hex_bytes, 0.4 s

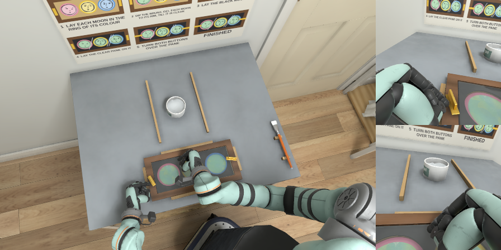R 33 955 239, -54 82 16, 27 0 96, 0, tips 18 37 68, 15 39 104, 5 37 62. L -74 951 149, 56 64 53, 69 0 -73, 0, tips 18 -37 67, 15 -40 104, 6 -36 62. Base. Camera 980, 6 93 36, 100 -6 0

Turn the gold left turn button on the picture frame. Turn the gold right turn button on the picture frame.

800800800800800800FFF80080080080080080080080080084F833855800800800FFF800800800800800800800800800800800800
